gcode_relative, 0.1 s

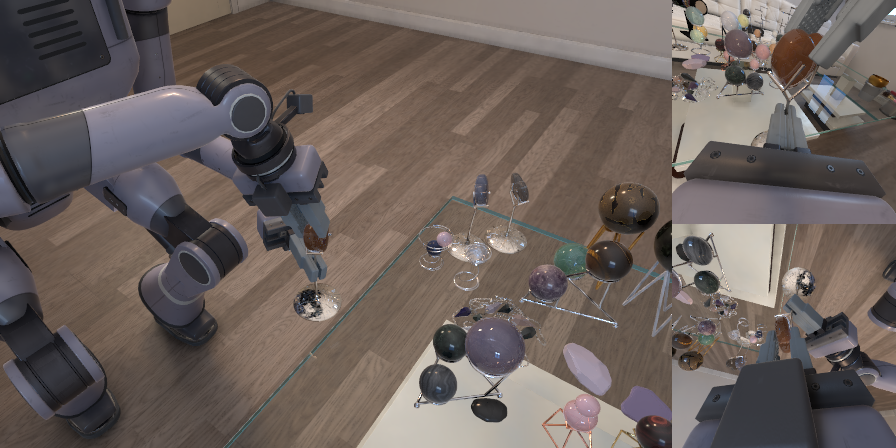R 470 139 197, 13 32 -94, -91 -34 -24, 20. L 470 141 108, 88 -44 -18, -43 -90 9, 3. Camera 787 -199 596, -48 59 -66, 80 61 -3

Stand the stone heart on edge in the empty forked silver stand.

T1 G91 G1 X0.0 Y0.0 Z0.0 A0.0 B0.0 C0.0 S32.1
T2 G91 G1 X0.0 Y0.0 Z0.0 A0.0 B0.0 C0.0 S0.5
